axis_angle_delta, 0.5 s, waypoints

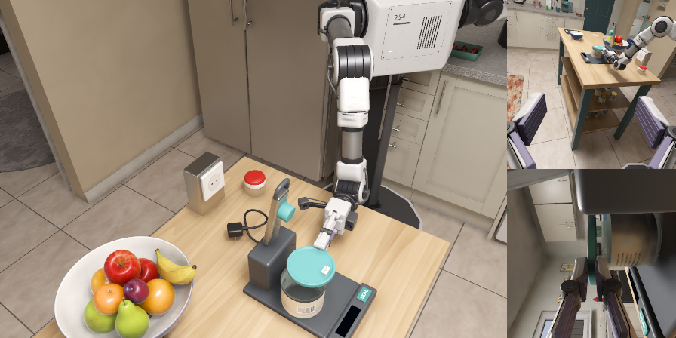R 753 -468 107, 80 -60 3, 2 -2 -100, 8. L 515 366 352, 40 -90 -14, -89 -42 16, 96. Camera 1371 -692 868, -77 10 -63, 16 99 -4

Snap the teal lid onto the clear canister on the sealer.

right position: 1.6 -1.4 0.4; rotation: 0.56 0.71 0.42 0.5; gripper: 0.0
left position: 0.0 -0.1 0.0; rotation: 0.79 -0.59 0.15 0.1
